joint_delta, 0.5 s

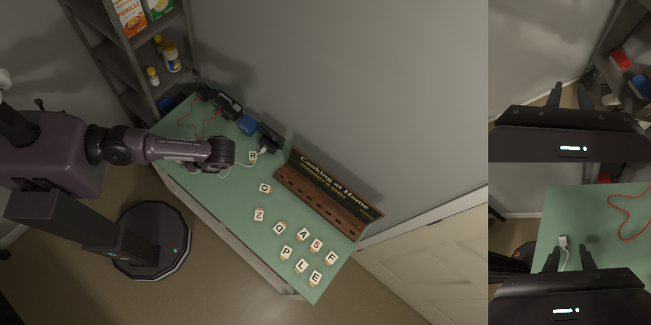R joints -23 87 -52 103 13 21 -140, 273 -328 70, 42 59 -69, 81 -58 0, 37. L joints 17 67 -65 111 8 -54 -91, 471 313 118, 66 21 -72, 31 -95 1, 30. Torso joints 930. Base. Camera -339 -589 1389, 41 -1 -91, 2 -100 2

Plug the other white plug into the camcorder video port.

R498507493491478538454500 B500500500
